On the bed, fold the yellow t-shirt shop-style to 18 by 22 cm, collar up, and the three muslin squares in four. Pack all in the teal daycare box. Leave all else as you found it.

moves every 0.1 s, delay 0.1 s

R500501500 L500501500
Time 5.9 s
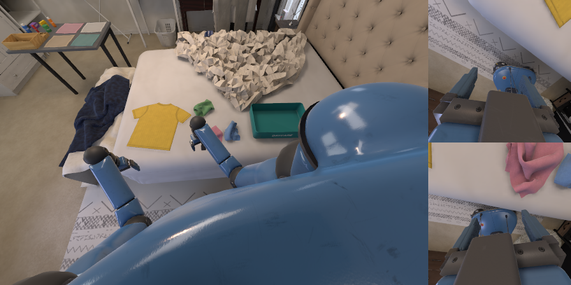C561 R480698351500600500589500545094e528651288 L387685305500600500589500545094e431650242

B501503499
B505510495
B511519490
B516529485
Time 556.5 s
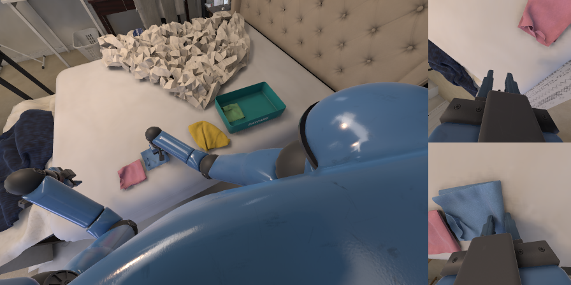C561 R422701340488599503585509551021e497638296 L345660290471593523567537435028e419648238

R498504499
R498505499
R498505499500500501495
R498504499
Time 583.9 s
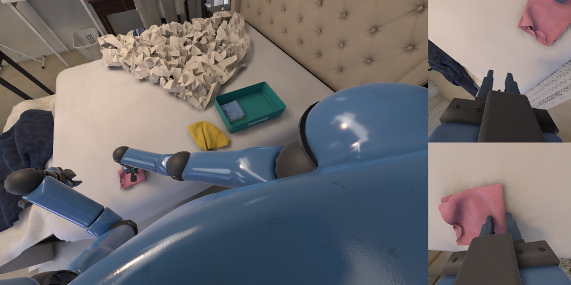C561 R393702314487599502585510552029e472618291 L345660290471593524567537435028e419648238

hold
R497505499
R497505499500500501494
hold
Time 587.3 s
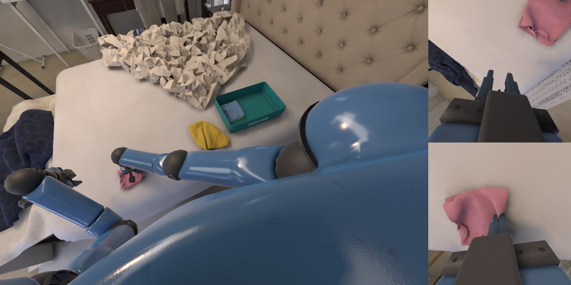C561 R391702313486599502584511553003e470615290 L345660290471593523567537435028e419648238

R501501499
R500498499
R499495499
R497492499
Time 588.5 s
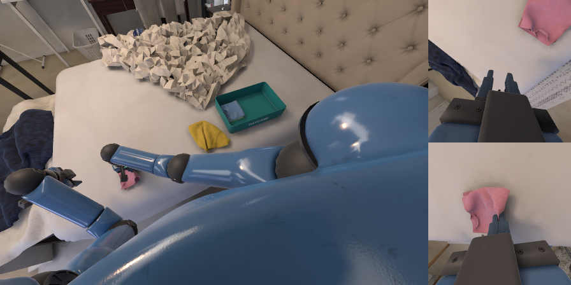C561 R389690311487599502584510553003e473619289 L345660289471593523567537435028e420648238

hold
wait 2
R499497501500500501500
R498491502
R496483504501501502500
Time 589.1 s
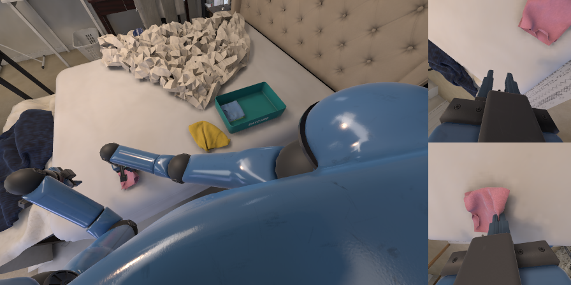C561 R389688311486599502584511553003e473619289 L346660289471593523567537435028e420648238

R494475506501502503500
R494472506501502504500
R494472506502502504500
R495474505502502503500
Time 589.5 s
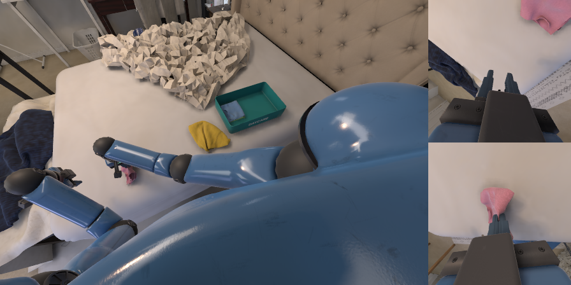C561 R386677314481598504585514551003e474620289 L345660289471593523567537435028e420648238

R497475505502501502500
R500476507502501502500
R504477510502501502500
R512479517502501501500
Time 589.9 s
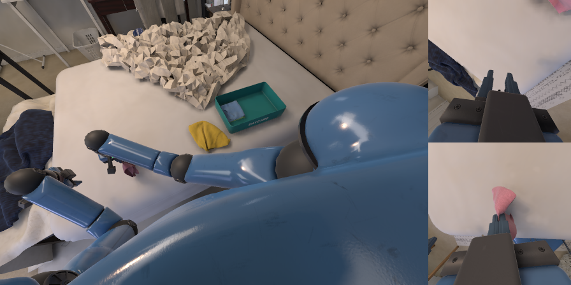C561 R386666317478597508585516550003e475621289 L346660290471593523567537435028e420648238

R519480525502501501500
R525482531
R528485534501500500500
R528489534502501500500
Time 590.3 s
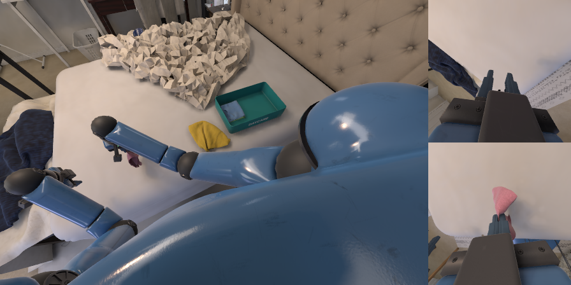C561 R395657328476597510586516549003e479624293 L345660289471593524567537435028e420648238

R529493533502501501500
R530495532
R531497532501501500500
R532497532502501500500
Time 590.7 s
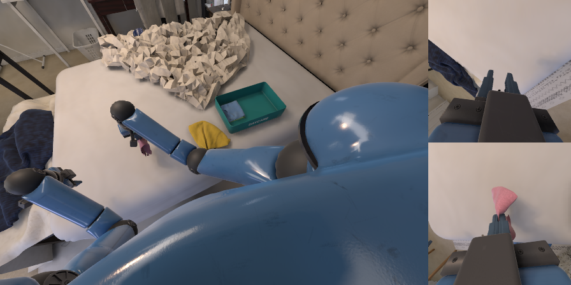C561 R408653342475596512586516549003e486628299 L346660289471593524567537435028e420648238

R535498532502501500500
R537498532502501500500
R538498532502502500500
R539498532502502500500
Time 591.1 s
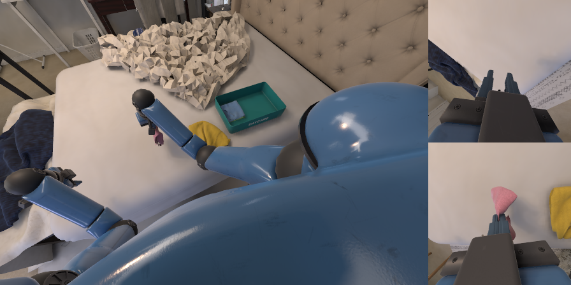C561 R424652357475596516586515548003e494632304 L345660289471593524567537435028e420648238

R540499532502501500500
R541500532501501500500
R541500531501501500500
R541499530501501500500
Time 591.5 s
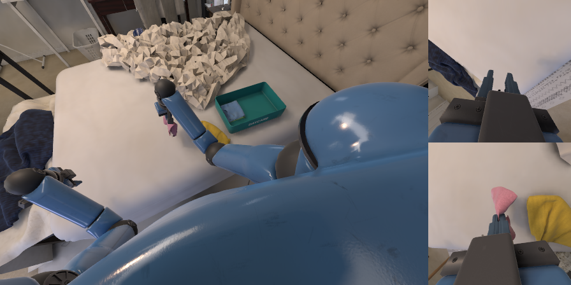C561 R442651371475595518587514547003e503635308 L345660289471593524567537435028e420648238

R540500529501502500500
R539501528
R539501526
R539502524500501500500
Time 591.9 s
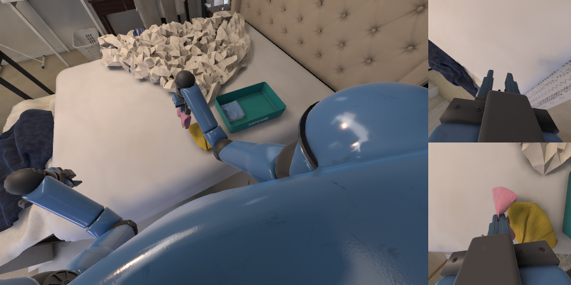C561 R459650383475595520588514546003e511636313 L345660289471593524567537435028e420648238

R540503523499502500500
R541504521498502501500
R542505520497501501500
R542506518496501501500
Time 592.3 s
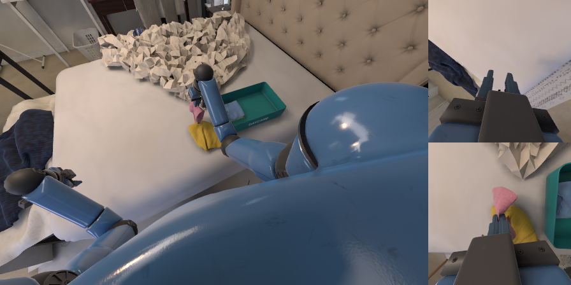C561 R477651393474595518589516543003e519636318 L345660289471593524567537435028e420648238

R540506517496501501500
R537507515496501501500
R534507514496500501500
R531507513496500502500
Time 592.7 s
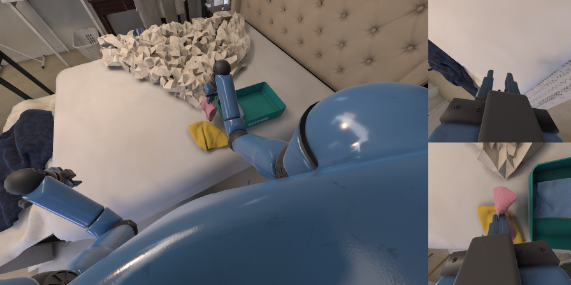C561 R494654400473595512589520542003e527635323 L345660289471593523567537435028e420648238

R529508512496500502500
R527509511496499502500
R525510510496499503500
R522511508496500503500
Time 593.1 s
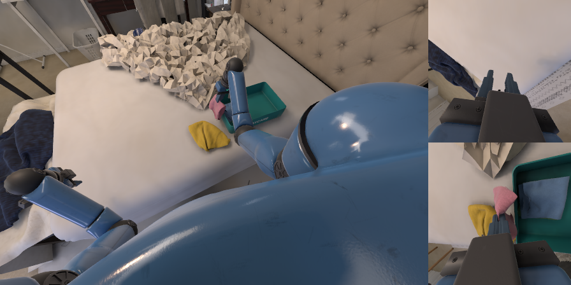C561 R507657405469595506587526541003e534632327 L345660289471593523567537435028e420648238

R520510507496500502500
R518511506496499502500
R517512506496499502500
R515512505496500502500
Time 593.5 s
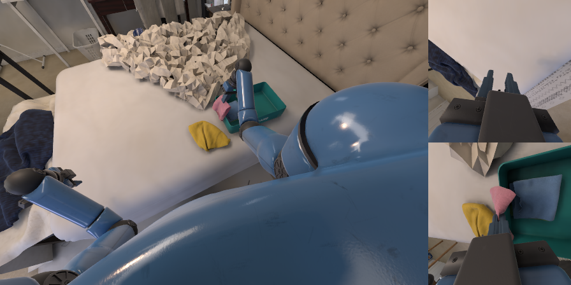C561 R516662408466594499586532540003e539629331 L345660289471593523567537435028e420648238

R514513505497500502500
R513514504498500501500
R512514504499500501500
R511515504
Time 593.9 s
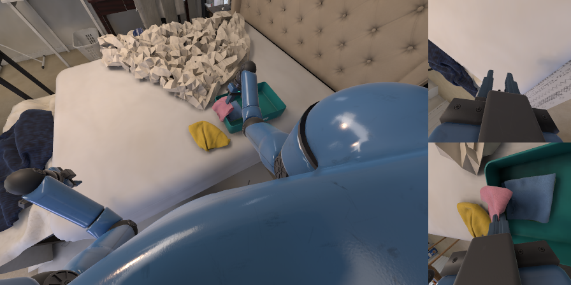C561 R522667410463593495585536539003e542627334 L345660289471593523567537435028e420648238

R510515503500500501500
R509516503
R509516504
R509515504
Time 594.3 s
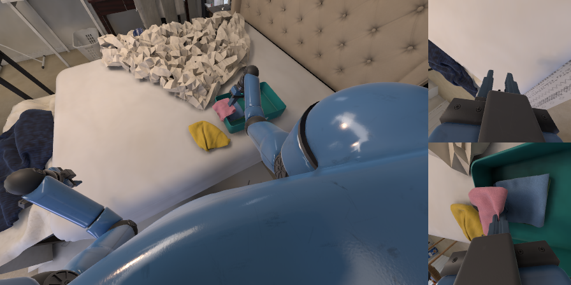C561 R526674412462592495584537539003e544626335 L345660289471593523567537435028e420648238

R510514504500500500500
R511514504
R512514505500500498500
R512513506501500497500
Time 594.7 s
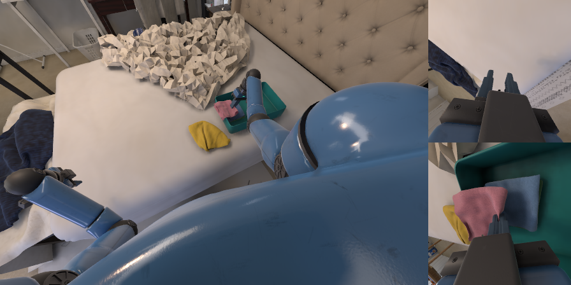C561 R531680413462593494585537539003e547624337 L345660289471593523567537435028e420648238

R512511506502501497500
R513511505502501497500
R513509505502500497500
R513508505502500496500
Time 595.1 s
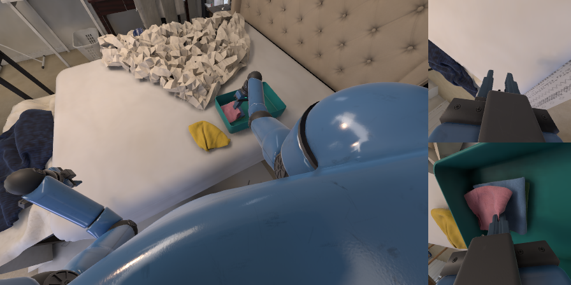C561 R536685416467594497586532539003e548622338 L345660289471593523567537435028e420648238

R513507506502501496500
R512506506502501497500
R511505504502500498500
R508504503502500498500
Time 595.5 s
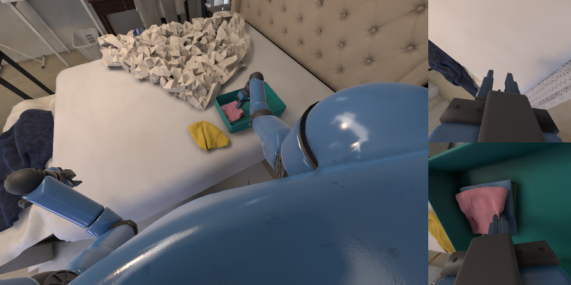C561 R541687418472596500588526540003e549620339 L345660289471593523567537435028e420648238

R505503502
hold
hold
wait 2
R500501500501501500516
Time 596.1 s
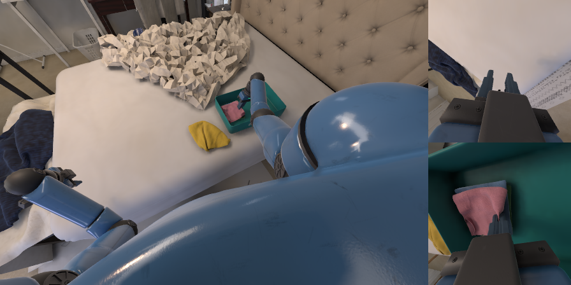C561 R543688419473596501588524540003e550620339 L345660289471593523567537435028e420648238

R500501500501501500517
R500501501
hold
R501501501
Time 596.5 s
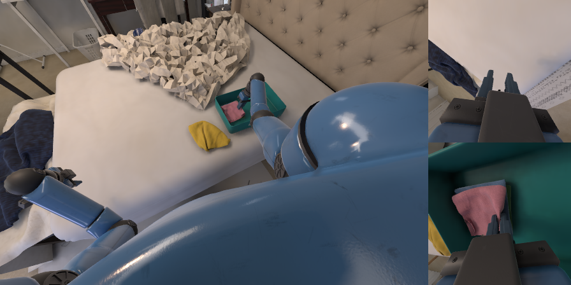C561 R543688419473596502589524539015e550621339 L345660289471593523567537435028e420648238

R501501500500500499500
R503500502501500498500
R506500503501500496500
R510499504502501495500
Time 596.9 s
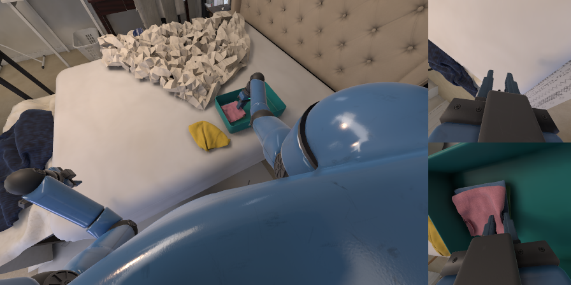C561 R544687419474597503589523539020e550621339 L345660289471593523567537435028e420648238

R512498505503501494500
R513497505503501494500
R512492506502501494503
R510486505502501495500
